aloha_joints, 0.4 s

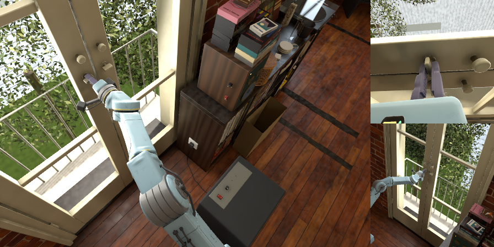R joints -5 51 -35 61 135 35 -48, 886 -115 1245, 100 1 1, -1 16 99, 9. Torso joints 547. Base. Camera 288 112 1880, 31 -43 -85, -74 -67 7
[-0.092, 0.891, -0.618, 1.058, 2.362, 0.606, -0.831, 0.13, 0.547, 0.000, 0.000, 0.000]

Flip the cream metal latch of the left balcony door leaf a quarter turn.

[-0.183, 0.954, -0.855, 1.063, 2.349, 0.683, -1.291, 0.00, 0.547, 0.000, 0.000, 0.000]
